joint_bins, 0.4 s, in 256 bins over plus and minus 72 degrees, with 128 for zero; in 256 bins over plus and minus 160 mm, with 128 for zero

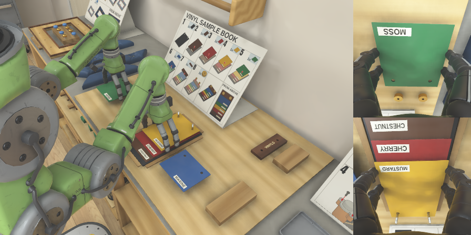R joints -32 -10 62 59 125 138 68, 458 25 814, 6 0 -100, -1 100 -1, 114, tips 18 -66 148, 18 64 148, -18 64 148, -18 -65 148. L joints 21 -18 72 56 54 -140 -57, 460 346 816, 1 1 -100, 0 100 1, 114, tips 18 65 148, 18 -64 148, -18 -64 148, -18 65 148. Torso joints 644. Base. Camera 120 -510 1447, 45 60 -66, 81 -59 2

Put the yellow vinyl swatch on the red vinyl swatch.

128 128 128 128 128 128 128 232 128 109 126 128 157 126 128 156 126 128 98 126 128 128 128 128 128 128 128 199 128 129 128 128 128 128 128 128 128 128 127 128 128 128 128 128
